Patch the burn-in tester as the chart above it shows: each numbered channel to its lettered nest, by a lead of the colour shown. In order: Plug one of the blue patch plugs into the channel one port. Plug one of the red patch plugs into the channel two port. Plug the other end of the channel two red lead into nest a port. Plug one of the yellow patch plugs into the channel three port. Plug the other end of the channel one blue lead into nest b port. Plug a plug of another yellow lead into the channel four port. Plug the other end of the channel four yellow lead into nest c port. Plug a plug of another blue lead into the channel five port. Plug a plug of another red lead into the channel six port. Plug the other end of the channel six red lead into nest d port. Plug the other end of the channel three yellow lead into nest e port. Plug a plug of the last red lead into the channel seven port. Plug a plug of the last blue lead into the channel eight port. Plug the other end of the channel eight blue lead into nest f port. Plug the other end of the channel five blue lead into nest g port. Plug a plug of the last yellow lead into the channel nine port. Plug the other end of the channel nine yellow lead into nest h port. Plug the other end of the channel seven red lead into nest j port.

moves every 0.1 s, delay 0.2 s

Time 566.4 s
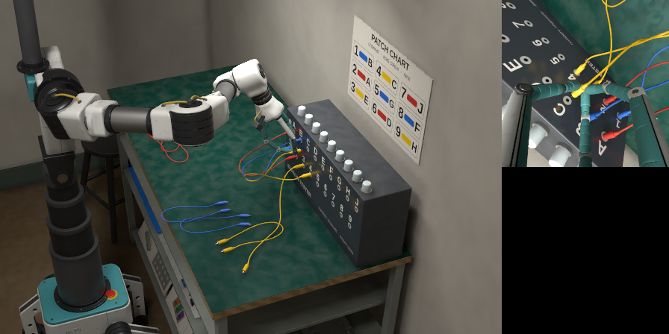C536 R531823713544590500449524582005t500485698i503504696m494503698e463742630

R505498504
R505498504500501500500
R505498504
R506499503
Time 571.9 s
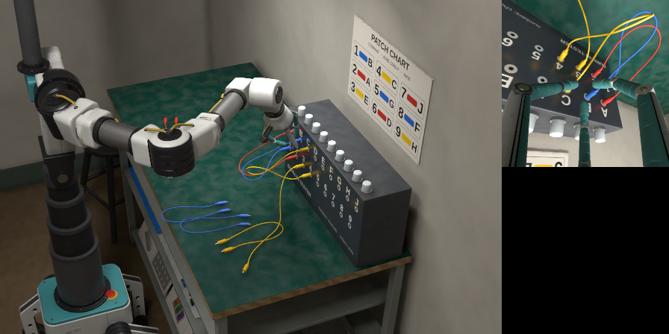C536 R525814711527586542451475583029t500480699i517510699m479511700e450749606

R441543501489507496500
R443549504489508496500
R444552506489508497500e509515509
R444552506489508497500
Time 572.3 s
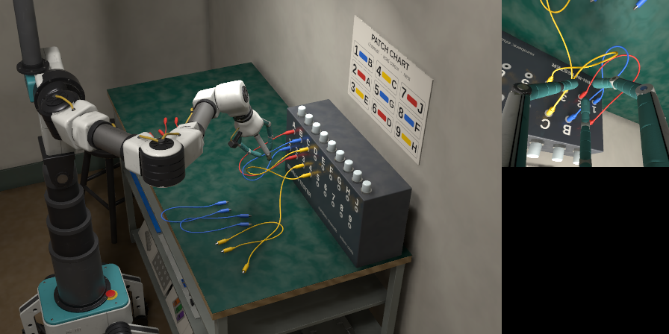C536 R507826709534589530457487589028t500480699i517510699m482510699e447753603

R445553506489508497500
R445553505489508497500
R448553504490507498500
R451551503492506498500e518529528
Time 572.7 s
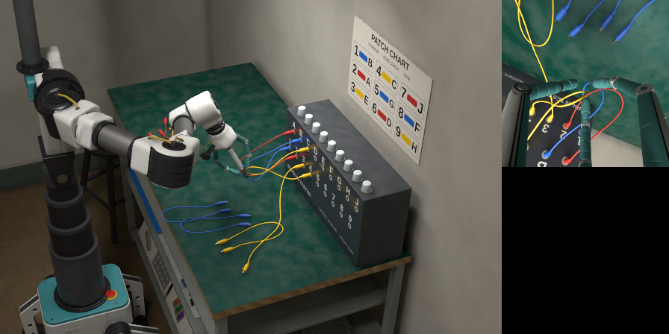C536 R490843710539591516465499594028t500480699i517510699m482510699e453759610

R458546502494504499500e513528522
R467537500e507523514
R478526500e502517505
R487514500e500508501
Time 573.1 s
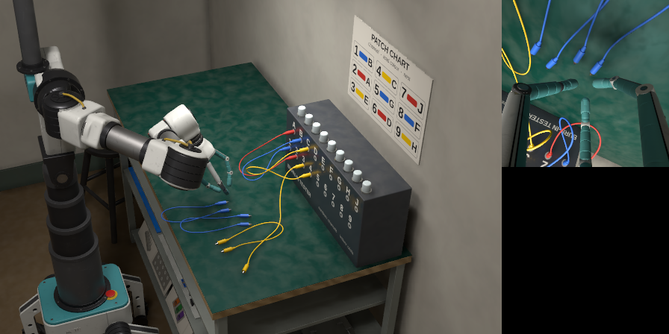C536 R477859710541591506470507595028t500480699i517510699m482510699e459768618

Re499503498
hold
hold
R499499500
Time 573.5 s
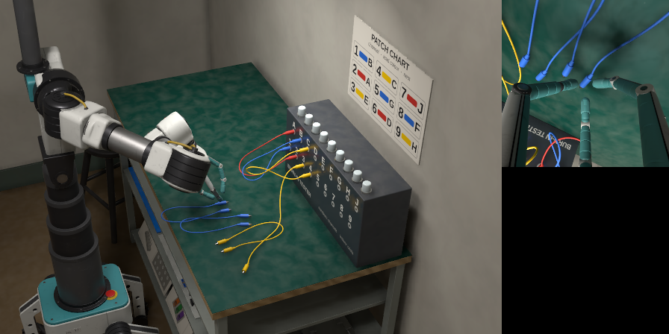C536 R474862709541591506470507595028t500480699i517510699m482510699e459770619

hold
hold
hold
R500499501
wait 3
R499507502500502500500
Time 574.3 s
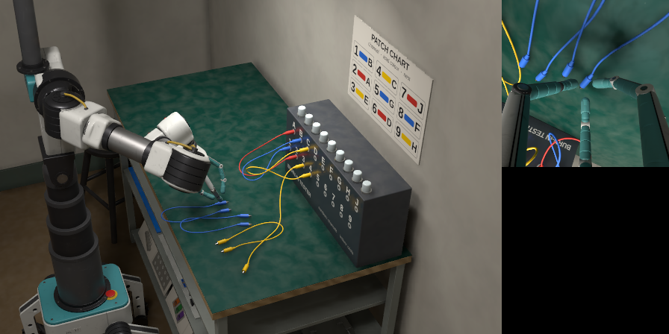C536 R474863709541591506470507595028t500480699i517510699m482510699e459770619

R500514503500505500500
R500519503
R500519502
R499514501
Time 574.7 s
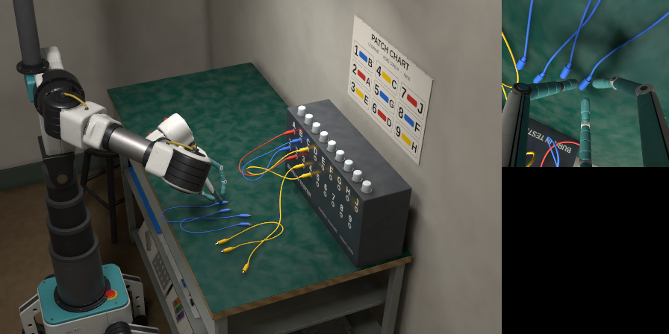C536 R474867710541591504474507596028t500480699i517510699m482510699e460772621

R498510501
R499507500
Ri507504504
Ri511505505
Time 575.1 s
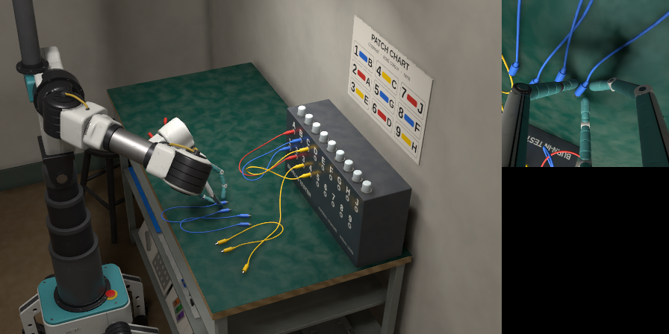C536 R474869710541591505474507596022t500480699i510507696m482510699e460774622

Ri513506506
Ri515507506
Ri517508507
R500504499t500502500i510504506m502499500
R500506499t500504500i504501504m504498500
R501508498t500504500i502500503
R501511498t500504500i502500503m503498500
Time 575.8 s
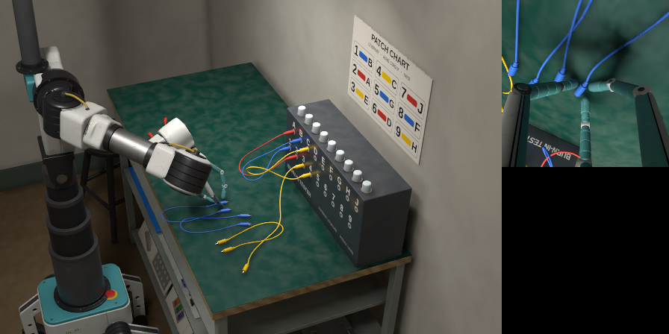C536 R474869710541591505474507596018t500482699i509506696m484509699e460774622

R501514498t500504500i507503503m503498500
Rt500498501m503498501
R500514499t500498501m503498501
Rm504497500
